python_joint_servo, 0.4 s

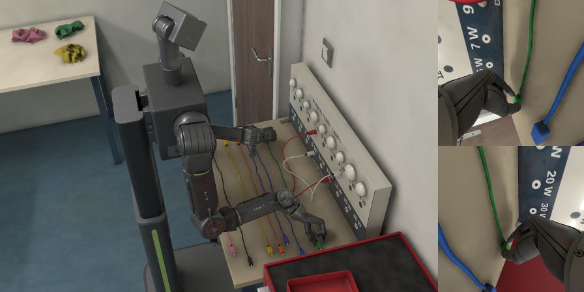R joints -5 12 -14 93 -43 -61 15, 450 -318 17, 0 -72 -70, 100 0 0, 9, tips 13 25 104, 13 55 105, 6 37 62, -8 34 55, -18 33 50. L joints -5 13 -24 95 -45 -64 18, 444 262 18, 8 71 -70, -99 11 0, 8, tips 13 -25 105, 13 -54 105, 5 -36 62, -8 -34 55, -18 -33 50. Torso joints 845. Base. Camera -55 -1282 1440, 13 73 -67, 97 -23 -6
right.servo_j([-0.087, 0.209, -0.246, 1.623, -0.757, -1.061, 0.269])
right.gripper.move(0.009)
right.move_thumb(0.013, 0.025, 0.104)
right.move_index(0.013, 0.055, 0.105)
right.move_middle(0.006, 0.037, 0.062)
right.move_ring(-0.008, 0.034, 0.055)
right.move_little(-0.018, 0.033, 0.050)
left.servo_j([-0.090, 0.235, -0.416, 1.666, -0.779, -1.116, 0.317])
left.gripper.move(0.008)
left.move_thumb(0.013, -0.025, 0.105)
left.move_index(0.013, -0.054, 0.105)
left.move_middle(0.005, -0.036, 0.062)
left.move_ring(-0.008, -0.034, 0.055)
left.move_little(-0.018, -0.033, 0.050)
torso.move(0.845)
base.move(0.000, 0.000, 0.000)

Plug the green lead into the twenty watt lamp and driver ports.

right.servo_j([-0.085, 0.208, -0.246, 1.604, -0.763, -1.049, 0.281])
right.gripper.move(0.006)
right.move_thumb(0.013, 0.026, 0.105)
right.move_index(0.013, 0.051, 0.106)
right.move_middle(0.006, 0.037, 0.061)
right.move_ring(-0.008, 0.033, 0.056)
right.move_little(-0.018, 0.032, 0.050)
left.servo_j([-0.086, 0.233, -0.417, 1.643, -0.780, -1.103, 0.328])
left.gripper.move(0.006)
left.move_thumb(0.013, -0.027, 0.104)
left.move_index(0.013, -0.052, 0.105)
left.move_ring(-0.009, -0.034, 0.056)
left.move_little(-0.018, -0.033, 0.049)
